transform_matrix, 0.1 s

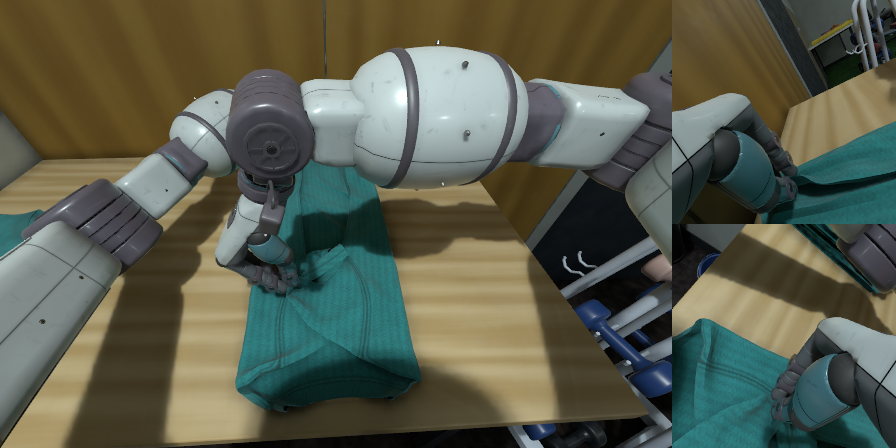R 517 67 64, 0 -39 -92, 9 92 -39, 0, tips 21 46 154, 30 64 155, 6 61 155. L 960 -77 44, 5 -39 -92, -24 89 -39, 1, tips 21 -43 154, 30 -62 155, 6 -66 155. Base. Head -3 44. Camera 260 -4 433, 72 -4 -70, -5 -100 0
right matrix: -0.996 0.092 -0.001 0.517 0.086 0.916 -0.393 0.067 -0.035 -0.391 -0.920 0.064; gripper: 0.000; thumb: 0.021 0.046 0.154; index: 0.030 0.064 0.155; middle: 0.006 0.061 0.155
left matrix: -0.969 -0.241 0.047 0.960 -0.240 0.889 -0.389 -0.077 0.052 -0.389 -0.920 0.044; gripper: 0.001; thumb: 0.021 -0.043 0.154; index: 0.030 -0.062 0.155; middle: 0.006 -0.066 0.155
base: 0.000 0.000 0.000
head: -0.052 0.769

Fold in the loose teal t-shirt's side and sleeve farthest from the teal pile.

right matrix: -0.996 0.092 -0.002 0.516 0.085 0.912 -0.401 0.068 -0.035 -0.399 -0.916 0.060; thumb: 0.023 0.064 0.148; index: 0.029 0.052 0.150; middle: 0.007 0.056 0.152
left matrix: -0.970 -0.238 0.055 0.962 -0.240 0.887 -0.396 -0.076 0.045 -0.397 -0.917 0.044; gripper: 0.000; thumb: 0.023 -0.059 0.149; index: 0.029 -0.052 0.151; middle: 0.006 -0.061 0.152
